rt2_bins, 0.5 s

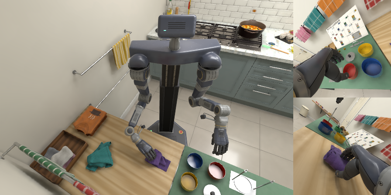R 420 -134 815, 26 33 -91, 56 72 42, 50, tips 15 14 124, 21 79 126, 4 79 126, -12 79 121, -28 81 109. L 429 253 1003, 18 -2 -98, -98 8 -18, 47, tips 15 -16 125, 21 -78 125, 4 -78 125, -13 -78 122, -28 -80 109. Base. Camera 819 -77 1899, -66 -9 -75, -7 100 -6

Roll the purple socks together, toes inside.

0 129 130 123 128 128 128 122 128 128 128 128 128 128 128 128 128 128 128 128 128 128 128 128 128 128 128 128 128 130 128 128 128 128 128 128 128 128 128 128 128 128 128 128 128 128 128 128
